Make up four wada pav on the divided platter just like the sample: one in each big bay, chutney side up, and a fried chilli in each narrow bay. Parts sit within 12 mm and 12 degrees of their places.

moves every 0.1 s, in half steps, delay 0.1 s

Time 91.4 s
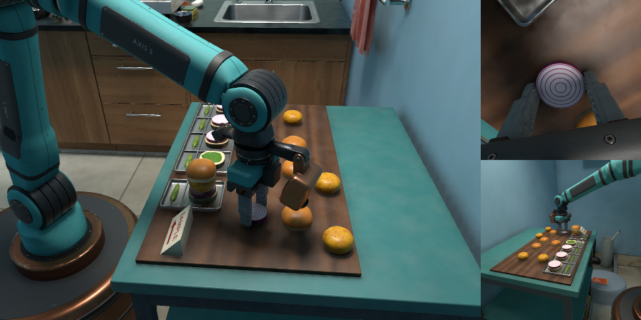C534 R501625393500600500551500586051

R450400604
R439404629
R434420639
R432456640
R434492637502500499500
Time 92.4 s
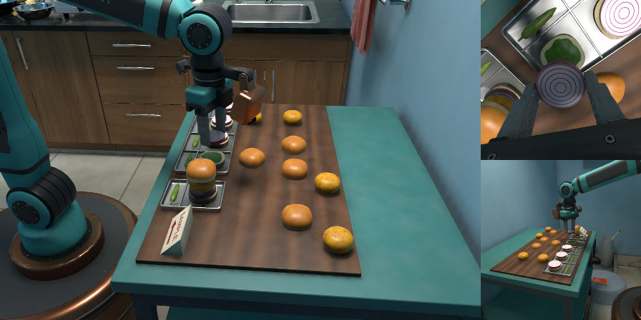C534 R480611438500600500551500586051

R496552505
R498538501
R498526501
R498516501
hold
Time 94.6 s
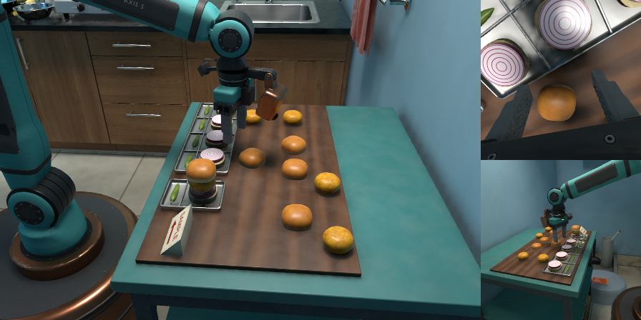C534 R495616454500600500540500592067

R613498613502474499500
R612498612501474497500
R608498608501474498500
R603500603501476498500
R586504586502480500500
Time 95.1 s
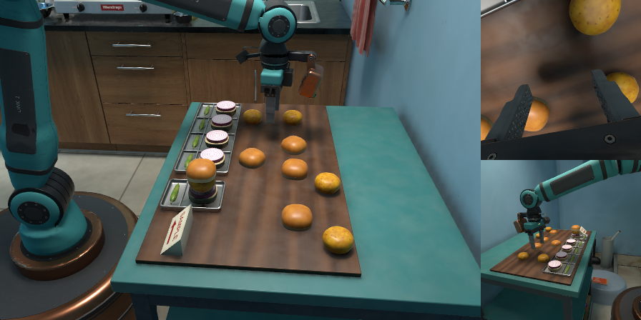C534 R518616477500600499521501598067

R562510560502486500500
R533510532
R512506513
hold
hold
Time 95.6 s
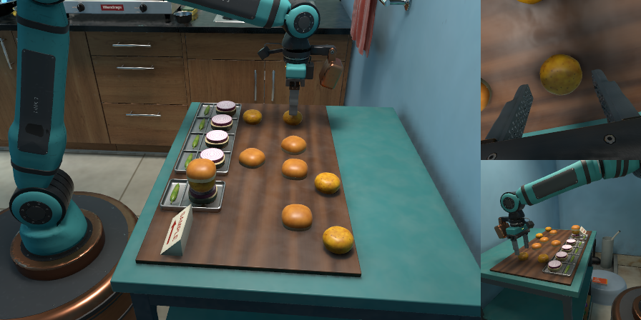C534 R531618490500600500512500599067

hold
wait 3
R500496496
hold
hold
R498498498
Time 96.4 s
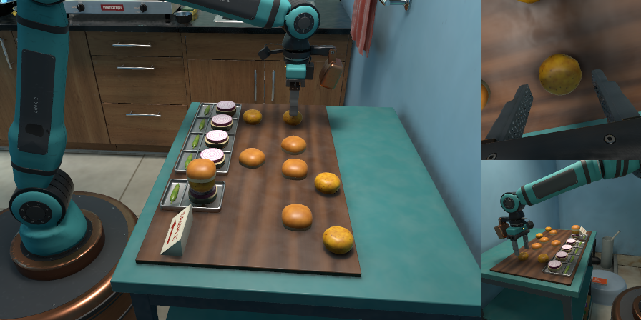C534 R531618490500600500512500599067

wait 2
R498506498
R498516500
R500528500
R500532500
R500532500
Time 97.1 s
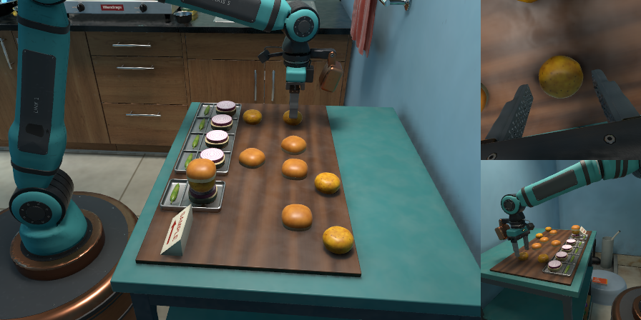C534 R531621490500600500512500599067

R498526500
R498518500
R498508498
R498502498
hold
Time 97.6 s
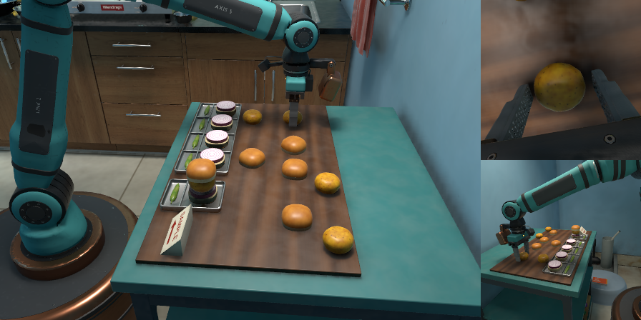C534 R531626490500600500512500599067

R498498498500500500481
hold
hold
hold
hold
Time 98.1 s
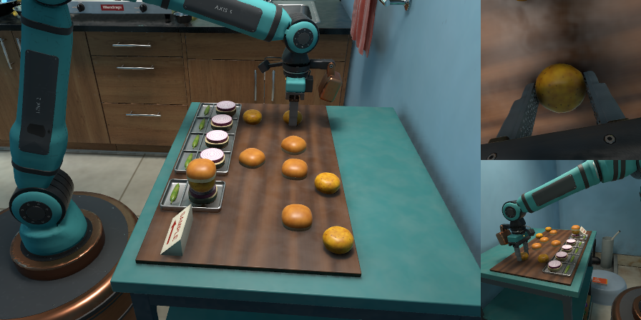C534 R531627490500600500512500599050

R498496500500500500497
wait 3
R498486498
R492472501
R467452510
R436438520
R395436532
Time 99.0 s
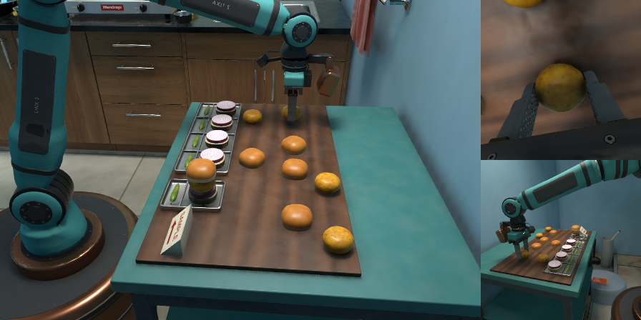C534 R529622491500600500512500599050

R370444539
R352464547
R349484548
R356506547
R370520539
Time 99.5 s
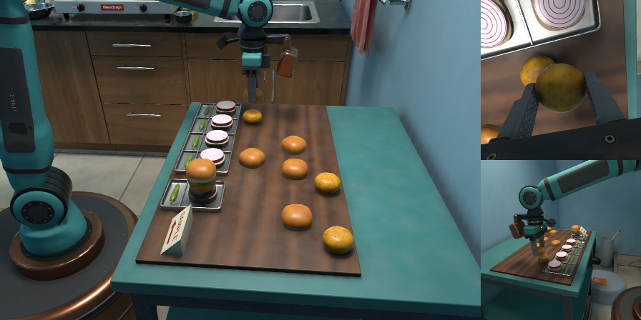C534 R501614500500600500512500599050

R405528529
R442528517
R475522507
R490514503
hold
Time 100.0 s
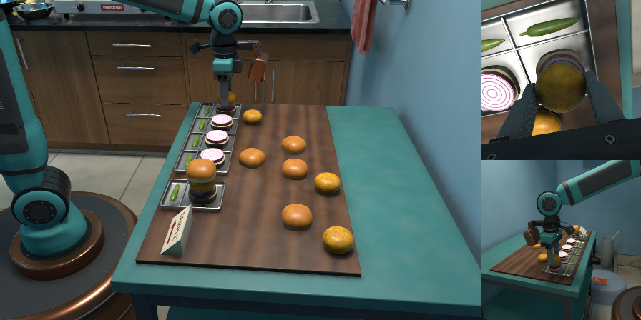C534 R486619505500600500512500599050

hold
hold
R498498498500500500516
hold
R498496498
hold
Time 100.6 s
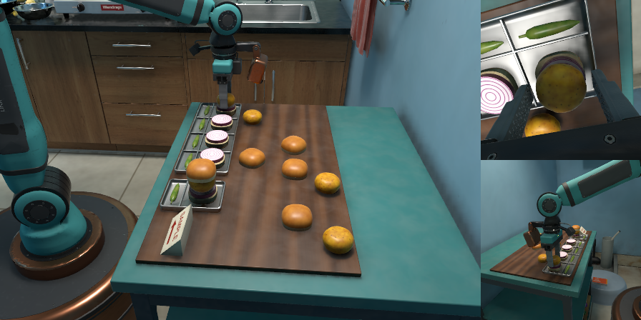C534 R485620505500600500512500599066

hold
R498486500
R500474500
R502458498
R507452491
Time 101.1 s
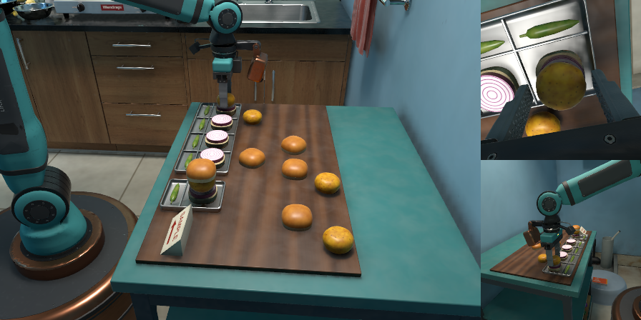C534 R485618505500600500512500599066

R529460474
R555478457
R582508440
R591528433
R574536443
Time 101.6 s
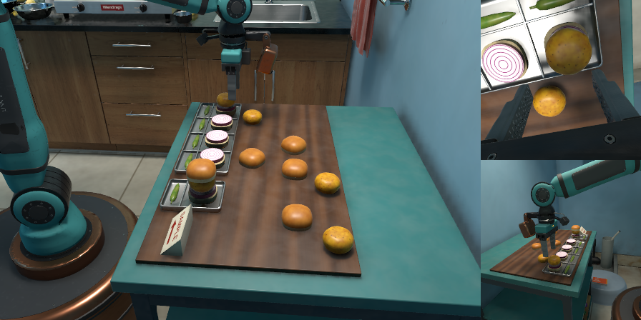C534 R493612499500600500512500599066

R548532460
R522518481
hold
R500500498
hold
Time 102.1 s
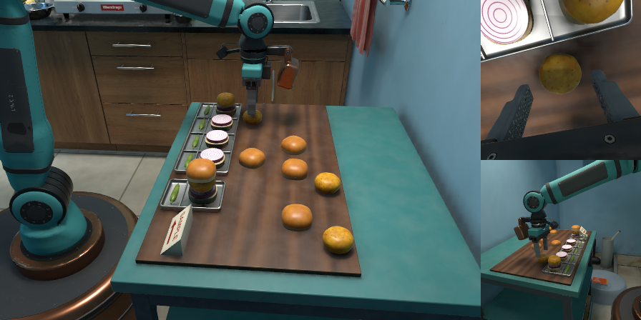C534 R504618491499600500512500599066

hold
hold
R498506500
R498516500
R498528500
R498534500
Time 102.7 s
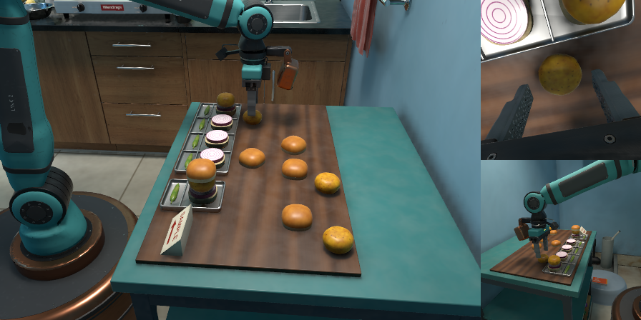C534 R504619491500600500512500599066

R498534500
R498528498500500498500
R498518498
R498510498
hold
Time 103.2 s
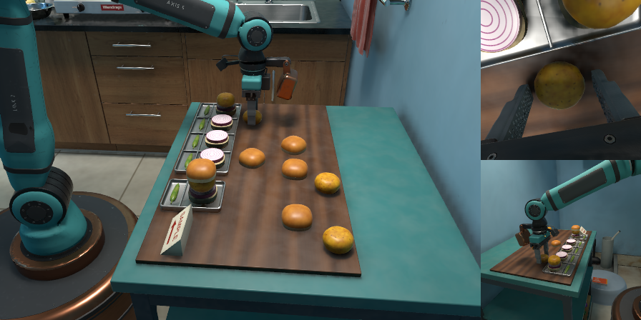C534 R504626491500600500512500599066

hold
hold
R498496500500500500482
hold
hold
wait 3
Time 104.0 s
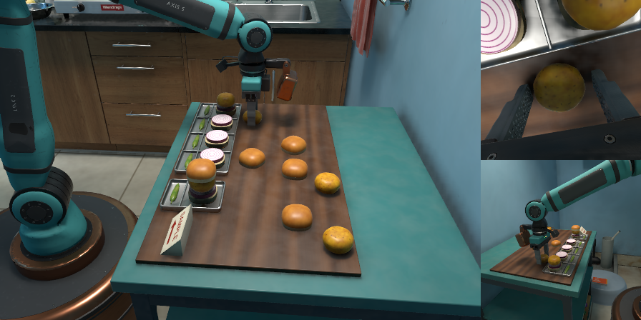C534 R504627492500600500512500599066

hold
R498498498500500500497
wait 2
R500488498
R498476498
R491456495
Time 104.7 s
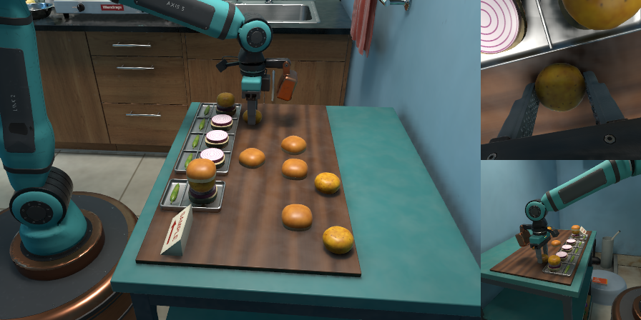C534 R504626491500600500512500599050

R477444491
R449440480
R420448467
R403474461
R403500459
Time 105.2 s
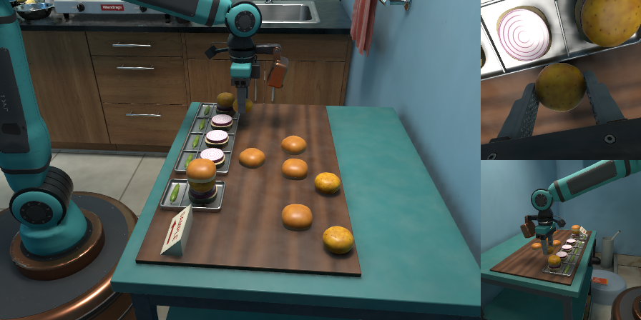C534 R495616488500600500512500599050

R428518470
R457522481
R481518494
R494512499
hold
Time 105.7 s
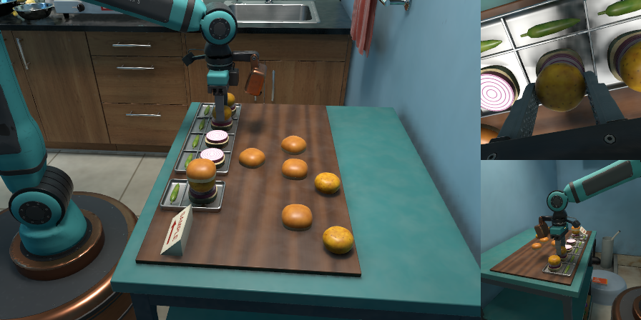C534 R484619483500600500512500599050

hold
hold
R498498500500500500516
hold
hold
R498496498
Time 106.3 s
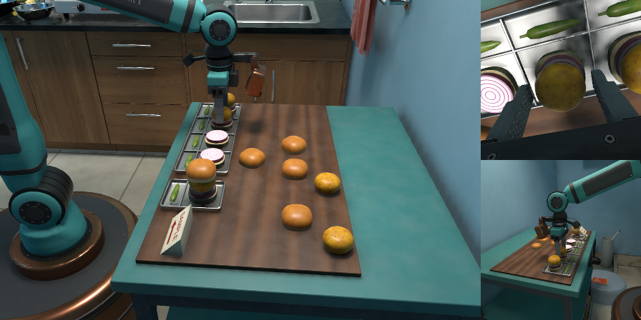C534 R483620483500600500512500599066

R498490498
R498480498
R500466498
R504454496
R516450480
R535456456
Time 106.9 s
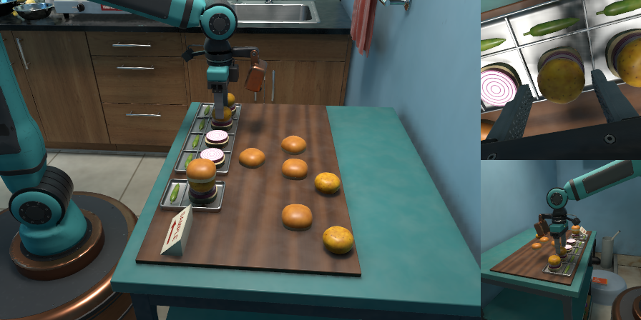C534 R484615483500600500512500599066

R560470427
R579484402
R592494389
R597498382
R599498380
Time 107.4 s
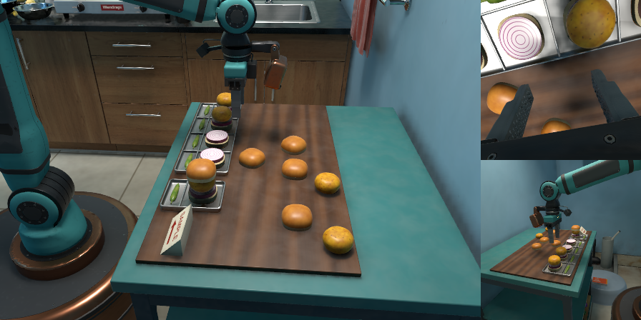C534 R496609468500600500512500599066

R599498380
R597498380
R599498380
R599502380
R599508380
